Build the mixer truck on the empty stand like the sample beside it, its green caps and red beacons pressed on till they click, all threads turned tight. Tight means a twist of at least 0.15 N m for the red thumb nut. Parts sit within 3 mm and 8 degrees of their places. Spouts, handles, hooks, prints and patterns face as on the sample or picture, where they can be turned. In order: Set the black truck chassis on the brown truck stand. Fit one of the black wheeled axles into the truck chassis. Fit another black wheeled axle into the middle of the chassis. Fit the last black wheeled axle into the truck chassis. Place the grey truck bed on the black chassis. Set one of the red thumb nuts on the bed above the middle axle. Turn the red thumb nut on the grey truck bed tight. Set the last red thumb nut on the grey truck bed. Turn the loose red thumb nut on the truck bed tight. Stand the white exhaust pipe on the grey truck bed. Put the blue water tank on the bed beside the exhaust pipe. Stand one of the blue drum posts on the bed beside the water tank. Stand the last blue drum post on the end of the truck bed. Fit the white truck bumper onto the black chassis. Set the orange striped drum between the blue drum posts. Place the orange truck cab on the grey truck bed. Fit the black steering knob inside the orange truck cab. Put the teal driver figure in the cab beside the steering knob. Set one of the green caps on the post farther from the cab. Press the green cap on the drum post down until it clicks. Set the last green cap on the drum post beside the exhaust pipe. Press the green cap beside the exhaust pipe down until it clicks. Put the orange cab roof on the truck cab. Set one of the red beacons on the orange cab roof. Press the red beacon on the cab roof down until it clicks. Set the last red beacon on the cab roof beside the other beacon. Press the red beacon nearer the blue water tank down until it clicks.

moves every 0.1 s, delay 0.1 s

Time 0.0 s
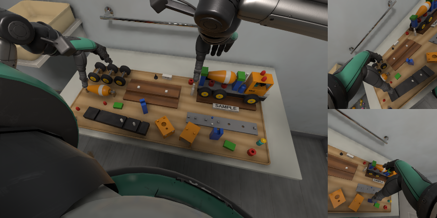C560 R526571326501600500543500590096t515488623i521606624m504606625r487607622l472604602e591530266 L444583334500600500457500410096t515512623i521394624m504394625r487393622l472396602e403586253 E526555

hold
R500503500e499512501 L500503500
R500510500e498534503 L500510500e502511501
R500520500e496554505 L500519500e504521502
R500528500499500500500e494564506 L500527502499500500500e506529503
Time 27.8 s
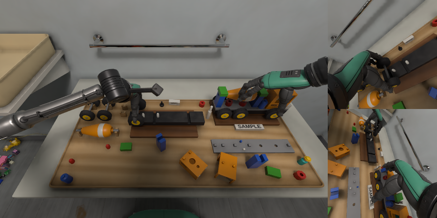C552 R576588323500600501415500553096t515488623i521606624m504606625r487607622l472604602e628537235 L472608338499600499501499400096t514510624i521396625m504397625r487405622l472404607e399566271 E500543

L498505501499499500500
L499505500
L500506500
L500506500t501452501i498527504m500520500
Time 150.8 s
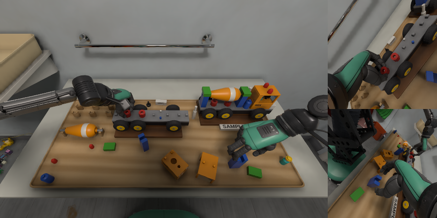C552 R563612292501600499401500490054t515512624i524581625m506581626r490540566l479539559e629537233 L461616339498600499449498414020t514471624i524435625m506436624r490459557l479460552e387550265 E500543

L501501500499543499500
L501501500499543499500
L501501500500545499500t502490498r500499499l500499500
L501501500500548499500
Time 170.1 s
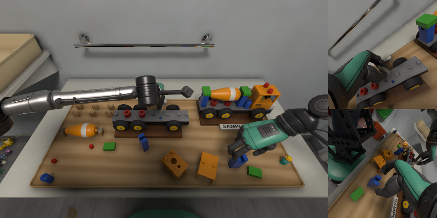C552 R563612292501600499401500490054t515512624i524581625m506581626r490540566l479539559e629537232 L494609343504600508501508400009t515466624i524439625m506443625r490457556l478458551e412554286 E500543

Lt500504500i500496500m500494500
Lt500507500i500492500m500489500r500502504l500500503
Li500495500m500492500r500501504l501502505
Li500498500r500500505l501503505
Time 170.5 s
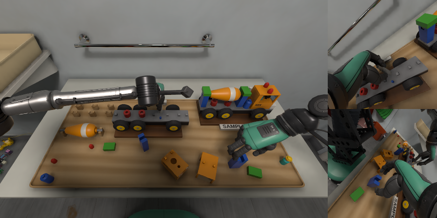C552 R563612292501600499401500490054t515512624i524581625m506581626r490540566l479539559e629537232 L494609343504600508501508400022t515471624i523433625m506435625r490459558l478458552e412554286 E500543

Lr500501505l501502504
Lr500501505l500500503
Lr500502503l500500502
Lr500500502l500500502
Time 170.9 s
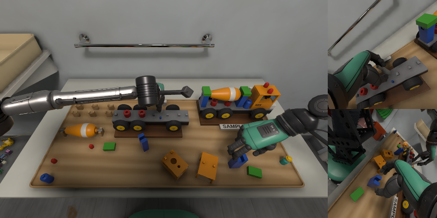C552 R563612292501600499401500490054t515512624i524581625m506581626r490540566l479539559e629537232 L494609343504600508501508400026t515473624i523433625m506433625r490460564l478460558e412554286 E500543

L500499500
L500492500
L500482500
L497468499
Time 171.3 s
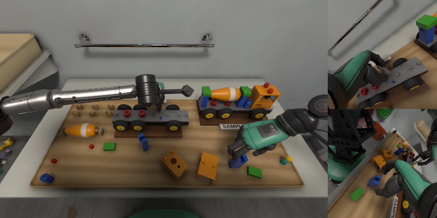C552 R563612292501600499401500490054t515512624i524581625m506581626r490540566l479539559e629537232 L494606343504600508501508400026t515473624i523433625m506433625r490460566l478461559e412553286 E500543

L493459496500501500500t500503500i500498500m500498500
L480466488500504501500t500507500i500493500m500493500e476482490
L464484477499506501500e461486477
L454501471498508501500t500505500e451492465
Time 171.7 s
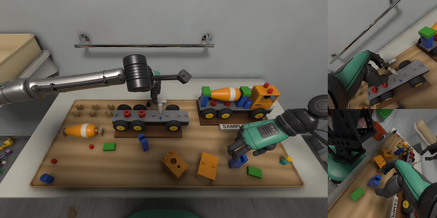C552 R563612292500600499401500490054t515512624i524581625m506581626r490540566l479539559e628537232 L487594338504600508496508400036t515479624i523427625m506427625r490460566l478461559e403547282 E500543

L451508469498509501500e450495457
L452511469498511501500e453494451
L453511469498511501500e456491445
L454512470498511501500e463490442
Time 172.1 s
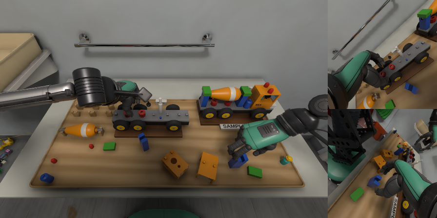C552 R563611292501600499401500490054t515512624i524581625m506581626r490540566l479539559e629537232 L468597325504600505482506402040t515481624i523426625m506426625r490460566l478461559e384544263 E500543

L453512470499512501500e468487437
L453512469499512501500
L453511470498512501500
L453511470498512501500
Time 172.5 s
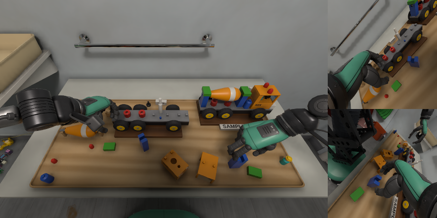C552 R563612292501600499401500490054t515512624i524581625m506581626r490540566l479539559e629537232 L452602314503600504468505405040t515481624i523426625m506426625r490460566l478461559e375540243 E500543

L453512470498513502500
L453511470499513502500
L454511470499512501500
L453512470499512501500e508481455
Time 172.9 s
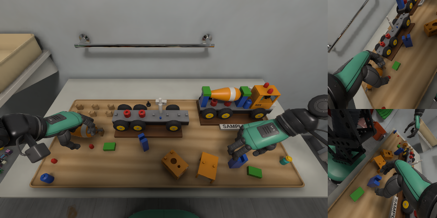C552 R563612292500600499401500490054t515512624i524581625m506581626r490540566l479539559e629537232 L430607300502600502450503413040t515481624i523426625m506426625r490460566l478461559e373530214 E500543

L453512470499512502500e510485461
L454512470499511501500e511490466
L454513470499510501500e511494469
L458515473499509501500
